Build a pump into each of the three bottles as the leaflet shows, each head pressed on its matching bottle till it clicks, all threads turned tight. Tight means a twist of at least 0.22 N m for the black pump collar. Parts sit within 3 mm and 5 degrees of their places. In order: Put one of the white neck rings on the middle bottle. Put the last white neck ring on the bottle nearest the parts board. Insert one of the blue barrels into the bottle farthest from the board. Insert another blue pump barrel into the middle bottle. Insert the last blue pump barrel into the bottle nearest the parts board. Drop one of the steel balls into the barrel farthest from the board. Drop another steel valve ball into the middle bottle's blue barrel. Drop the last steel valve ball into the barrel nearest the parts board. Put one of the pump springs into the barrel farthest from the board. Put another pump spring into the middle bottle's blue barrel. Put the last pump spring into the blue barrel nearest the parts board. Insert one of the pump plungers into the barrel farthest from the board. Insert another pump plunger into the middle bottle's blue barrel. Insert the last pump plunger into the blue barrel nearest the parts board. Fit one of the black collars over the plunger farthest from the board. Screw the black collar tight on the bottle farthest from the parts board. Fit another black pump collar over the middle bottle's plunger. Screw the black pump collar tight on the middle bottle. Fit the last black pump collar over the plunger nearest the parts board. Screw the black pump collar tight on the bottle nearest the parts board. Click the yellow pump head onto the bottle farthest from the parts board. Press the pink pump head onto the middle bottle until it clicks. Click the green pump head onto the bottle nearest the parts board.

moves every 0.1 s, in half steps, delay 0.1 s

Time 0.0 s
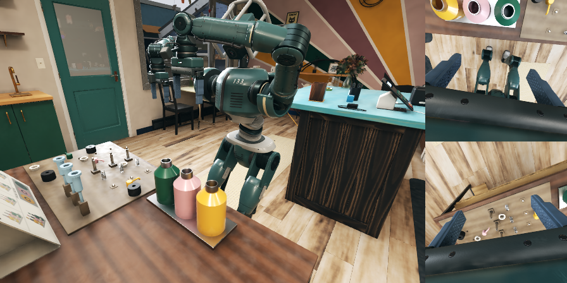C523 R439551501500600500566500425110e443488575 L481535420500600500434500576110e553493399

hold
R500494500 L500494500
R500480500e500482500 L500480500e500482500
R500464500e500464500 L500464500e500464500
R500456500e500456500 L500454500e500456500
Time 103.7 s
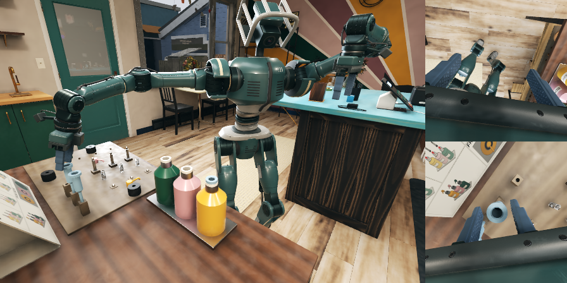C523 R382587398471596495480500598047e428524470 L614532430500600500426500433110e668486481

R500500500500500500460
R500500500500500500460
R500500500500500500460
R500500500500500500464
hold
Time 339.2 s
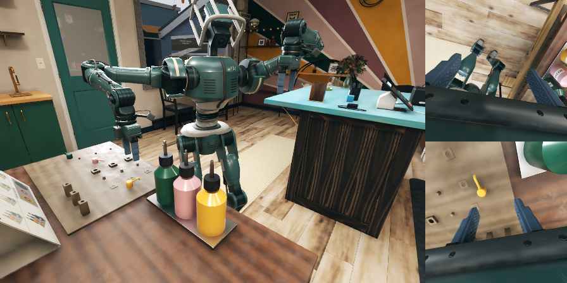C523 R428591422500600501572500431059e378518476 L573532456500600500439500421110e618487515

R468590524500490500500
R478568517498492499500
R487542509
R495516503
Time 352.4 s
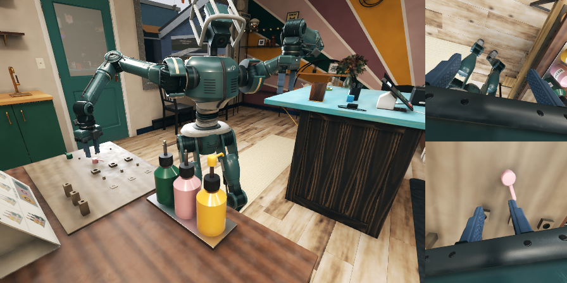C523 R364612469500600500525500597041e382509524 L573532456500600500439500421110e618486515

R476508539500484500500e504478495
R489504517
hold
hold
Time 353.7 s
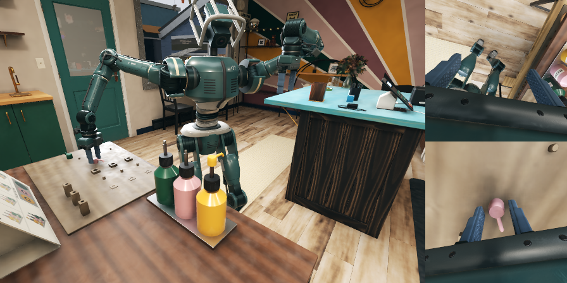C523 R360624476500600500515500599041e380508517 L573532456500600500439500421110e618486515

hold
hold
R498500499500500500460
hold
hold
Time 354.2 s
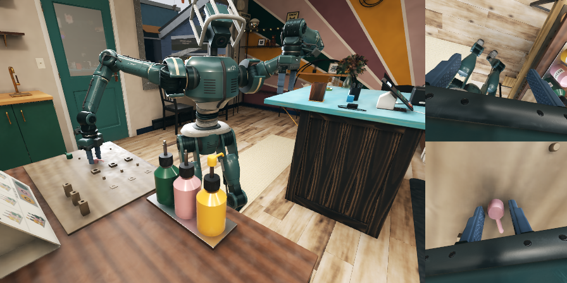C523 R361625476500600500515500599038e380508517 L573532456500600500439500421110e618486515

hold
hold
hold
R502488499
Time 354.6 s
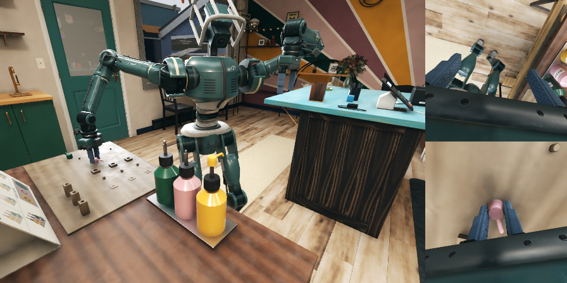C523 R360625476500600500515500599025e380508517 L573532456500600500439500421110e618486515

R503466497500498500500
R514446479500494500500
R534432448500486500500
R553426426500480500500
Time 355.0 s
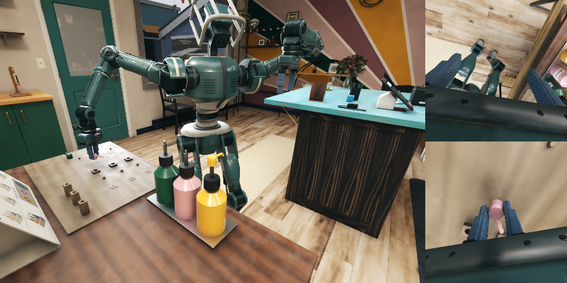C523 R363616473500600500512500599025e381504518 L573532456500600500439500421110e618486515

R564426417501478498500
R569430414501478498500e502480478
R573436415501478498500
R577438416500478500500
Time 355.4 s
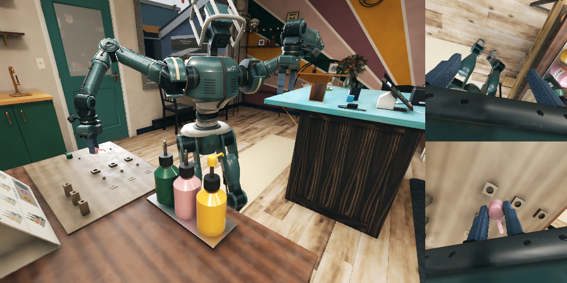C523 R376600455500600500496500600025e383496514 L573532456500600500439500421110e618486515

R580440419500478500500
R584442420501478498500
R587444423501478498500
R590446426499478498500e489522445
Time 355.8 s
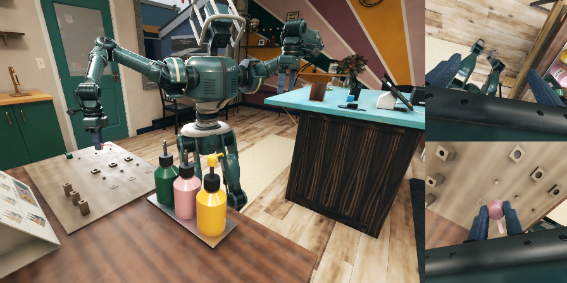C523 R393587438500600501479499598025e382495505 L573532456500600500439500421110e618486515

R594448430499478498500e488534436
R597450433500478500500e489540424
R599452433500478500500e495548411
R602454438501478498500e502562402
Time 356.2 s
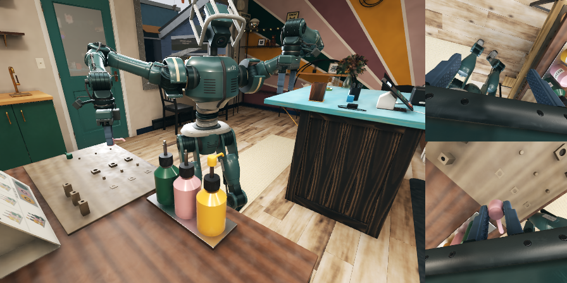C523 R413575423499600500463500593025e379501491 L573532456500600500439500421110e618486515

R605456441501478498500
R606460444501478498500
R609464449501478498500
R612468452500478500500
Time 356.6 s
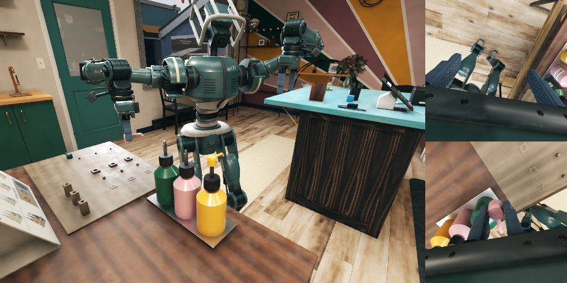C523 R435566410500600500449500586025e382518467 L573532456500600500439500421110e618486515

R615470455500478500500e595580376
R618476460500480500500e597530395
R623480463500478500500e592492412
R619490470501478498500e585476431
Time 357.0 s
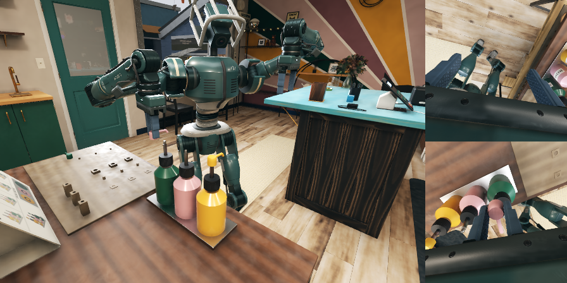C523 R460559401500600500435499576025e400534441 L573532455500600500439500421110e618486515

R614498475499480498500e577466445
R593508481499484498500e561472462
R568512489499488498500e543476475
R539512495e522482488
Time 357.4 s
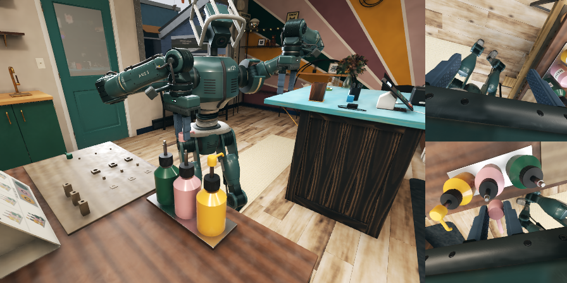C523 R483559396500600500425500567025e417528429 L573532455500600500439500421110e618486515

R515506498500498500500e509496496
hold
hold
hold
